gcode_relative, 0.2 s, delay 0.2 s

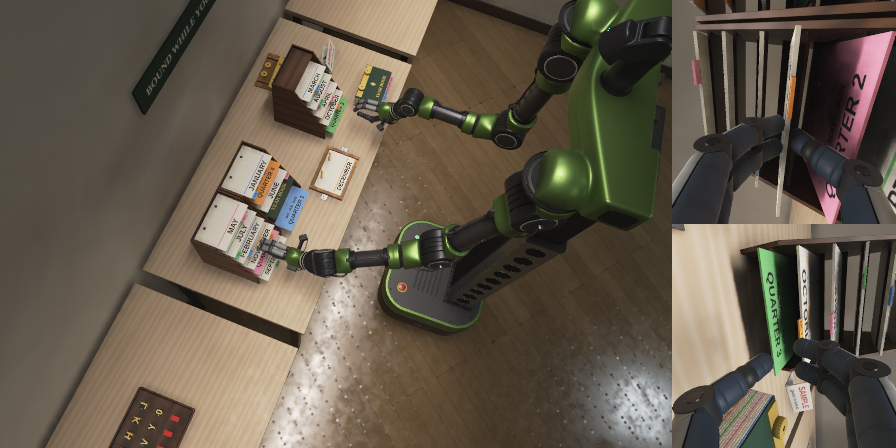R 581 -264 99, 91 -3 -42, 42 -1 91, 18, tips 0 -18 145, 12 17 147, -12 17 147. L 711 371 136, 99 -3 -12, -12 1 -99, 2, tips 0 11 146, 12 -8 147, -12 -8 147. Base. Camera 434 808 1723, 5 -35 -94, -94 -32 7

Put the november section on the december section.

T1 G91 G1 X-0.4 Y0.1 Z0.3 A0.0 B0.0 C0.0 S18.1
T2 G91 G1 X-47.0 Y-1.8 Z2.1 A0.3 B-0.3 C0.0 S0.0
T2 M100 (thumb) 0.0 -5.1 -3.3
T2 M100 (index) 0.0 4.2 -3.3
T2 M100 (middle) 0.0 4.5 -2.4
